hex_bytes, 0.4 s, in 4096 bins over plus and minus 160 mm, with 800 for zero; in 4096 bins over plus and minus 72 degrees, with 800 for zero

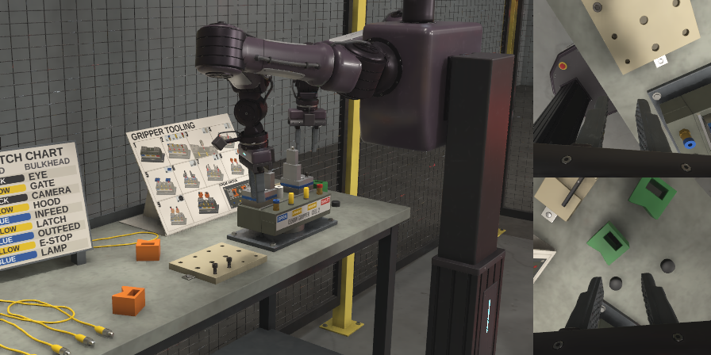R 128 496 2251, 0 100 0, 99 0 13, 38. L -14 496 1718, 9 100 4, -33 0 94, 28. Base. Camera 657, 0 25 97, 100 -1 0

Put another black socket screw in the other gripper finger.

7FA7FB7FE800800800A6FBD7636A307F68097CBBEC800800800
